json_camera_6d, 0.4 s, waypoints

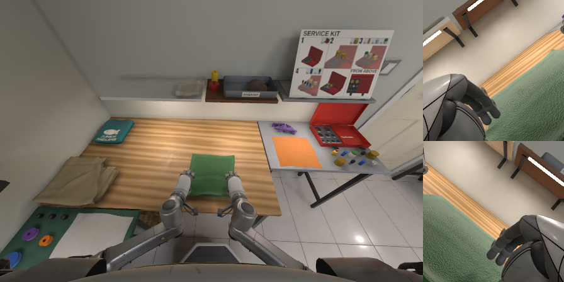R 92 228 743, -2 29 96, -6 -96 29, 42, tips 14 23 134, 25 81 136, 7 82 135, -11 82 132. L -109 221 748, 5 29 96, -12 95 -28, 43, tips 14 -22 134, 25 -81 135, 6 -81 135, -11 -81 131. Base. Head 0 48. Camera 738, 0 -67 -75
{"right": {"position": [0.092, 0.228, 0.743], "rotation": [-0.998, 0.048, -0.039, -0.057, -0.957, 0.286], "gripper": 0.042, "thumb": [0.014, 0.023, 0.134], "index": [0.025, 0.081, 0.136], "middle": [0.007, 0.082, 0.135], "ring": [-0.011, 0.082, 0.132]}, "left": {"position": [-0.109, 0.221, 0.748], "rotation": [0.992, 0.097, -0.085, -0.117, 0.953, -0.279], "gripper": 0.043, "thumb": [0.014, -0.022, 0.134], "index": [0.025, -0.081, 0.135], "middle": [0.006, -0.081, 0.135], "ring": [-0.011, -0.081, 0.131]}, "base": [0.000, 0.000, 0.000], "head": [-0.002, 0.839]}

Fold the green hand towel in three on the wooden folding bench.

{"right": {"position": [0.091, 0.243, 0.730], "rotation": [-0.998, 0.044, -0.044, -0.054, -0.962, 0.267], "gripper": 0.049, "thumb": [0.013, 0.017, 0.134], "index": [0.025, 0.081, 0.136], "middle": [0.006, 0.081, 0.135], "ring": [-0.011, 0.081, 0.132]}, "left": {"position": [-0.111, 0.236, 0.736], "rotation": [0.992, 0.098, -0.084, -0.116, 0.958, -0.263], "gripper": 0.047, "thumb": [0.013, -0.017, 0.134], "index": [0.025, -0.081, 0.135], "middle": [0.006, -0.081, 0.135], "ring": [-0.011, -0.081, 0.131]}, "base": [0.000, 0.000, 0.000], "head": [-0.001, 0.839]}
